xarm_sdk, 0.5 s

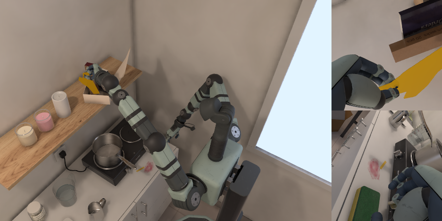R 407 -232 946, 0 0 -100, 37 93 0, 28, tips 13 12 91, 13 67 91, 5 36 63, -8 34 56. L 683 114 1575, 83 29 -48, -42 89 -19, 0, tips 13 -36 103, 20 -45 105, 6 -46 105, -8 -36 47. Camera -160 812 2466, 36 -59 -73, -84 -55 4
right.set_servo_cartesian([407.2, -231.9, 945.9, -179.8, 0.1, 158.3])
right.set_gripper_position(290)
right.move_thumb(12.7, 11.6, 90.8)
right.move_index(13.0, 67.1, 91.5)
right.move_middle(5.2, 36.4, 62.7)
right.move_ring(-8.2, 33.6, 55.7)
left.set_servo_cartesian([683.3, 113.9, 1574.8, -157.9, 58.9, -135.4])
left.set_gripper_position(0)
left.move_thumb(12.6, -36.2, 103.4)
left.move_index(20.2, -45.3, 104.9)
left.move_middle(5.9, -46.2, 105.0)
left.move_ring(-8.3, -35.8, 46.7)

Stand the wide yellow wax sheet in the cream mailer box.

right.set_servo_cartesian([407.4, -232.4, 945.7, -179.8, 0.1, 158.3])
right.set_gripper_position(292)
right.move_thumb(12.7, 11.5, 90.9)
right.move_index(12.8, 67.0, 91.5)
right.move_middle(5.2, 36.4, 63.0)
right.move_ring(-8.2, 33.6, 56.1)
left.set_servo_cartesian([706.5, 76.6, 1566.9, -158.8, 68.5, -139.0])
left.set_gripper_position(3)
left.move_thumb(14.7, -45.2, 100.4)
left.move_index(19.1, -40.6, 103.1)
left.move_middle(5.4, -41.6, 103.0)
left.move_ring(-8.3, -35.5, 47.5)
